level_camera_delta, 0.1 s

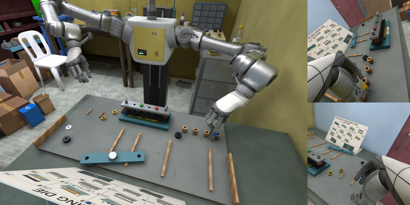R -327 365 644, 33 94 -9, -11 -6 -99, 31, tips 15 27 134, 26 75 135, 7 74 136, -11 43 71. L 258 431 410, 0 100 0, 91 0 41, 24, tips 15 -31 134, 26 -71 136, 7 -71 136, -11 -44 71. Base. Camera 517, 1 63 78, 100 -2 0

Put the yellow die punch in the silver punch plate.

R500500500500500500501t500500500i500500500m500500500r500500500 L500503500500500500499t500500500r500500500 B500500500
